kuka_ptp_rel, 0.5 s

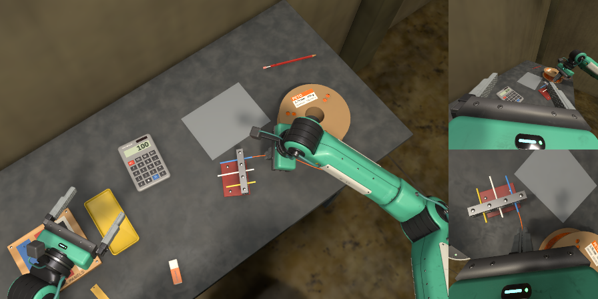R joints 65 11 -61 92 -118 94 -24, 604 70 929, 14 28 -95, 99 3 15, 0. L joints -54 46 75 140 -72 36 -24, 387 448 1129, 92 -38 -14, -39 -92 -3, 110. Torso joints 596. Camera 151 161 2086, 37 2 -93, 7 -100 0

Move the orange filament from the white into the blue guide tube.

R: PTP_REL {A1 0.35, A2 -0.67, A3 -0.43, A4 -0.52, A5 -0.19, A6 0.32, A7 0.28}
R: GRIP(40.0)
